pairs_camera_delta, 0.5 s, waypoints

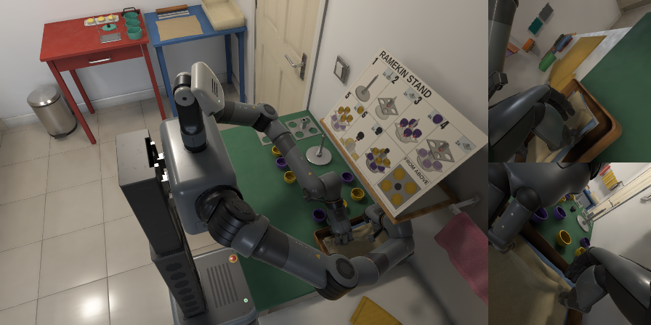R 491 237 1217, 26 58 77, -29 -71 64, 28, tips 17 24 124, 26 69 125, 6 69 124, -15 69 121. L 344 278 1196, 16 65 74, -27 -69 67, 27, tips 17 -25 123, 26 -69 124, 6 -68 124, -15 -69 121. Base. Camera 1148, -1 -64 -77

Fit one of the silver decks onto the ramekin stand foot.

R: position x=-6 y=-9 z=-11 rotation rx=+3.2 ry=+0.0 rz=-0.1 grip=+11 thumb thumb_x=+0 thumb_y=-5 thumb_z=+0 index index_x=+0 index_y=+5 index_z=+0 middle middle_x=+0 middle_y=+5 middle_z=+0 ring ring_x=+0 ring_y=+5 ring_z=+0 | L: position x=-6 y=-9 z=-11 rotation rx=-1.2 ry=+0.6 rz=-1.1 grip=+13 thumb thumb_x=+0 thumb_y=+6 thumb_z=+0 index index_x=+0 index_y=-6 index_z=+0 middle middle_x=+0 middle_y=-6 middle_z=+0 ring ring_x=+0 ring_y=-7 ring_z=+0 | base forward=+0 left=+0 turn_left=+0.0
